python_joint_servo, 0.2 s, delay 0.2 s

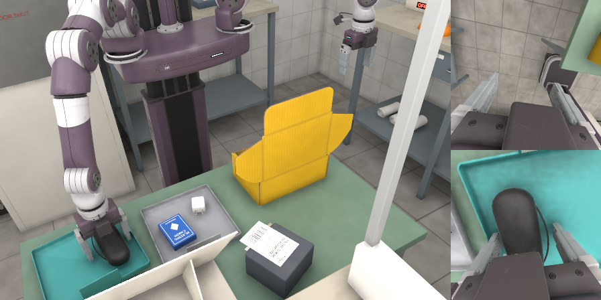R joints 31 66 26 64 0 23 -39, 445 -417 840, 1 -1 -100, 15 -99 1, 91. L joints 46 31 18 99 0 32 -46, 339 474 1050, 0 0 -100, 0 -100 0, 94. Torso joints 850. Base. Camera 1130 -380 1579, -72 33 -61, 46 88 -7
right.servo_j([0.536, 1.150, 0.454, 1.121, -0.003, 0.405, -0.679])
right.gripper.move(0.091)
left.servo_j([0.800, 0.548, 0.313, 1.724, 0.001, 0.558, -0.801])
left.gripper.move(0.094)
torso.move(0.850)
base.move(0.000, 0.000, 0.000)

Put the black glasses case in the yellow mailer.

right.servo_j([0.537, 1.155, 0.451, 1.116, -0.007, 0.410, -0.677])
right.gripper.move(0.061)
left.servo_j([0.799, 0.548, 0.313, 1.723, 0.000, 0.558, -0.799])
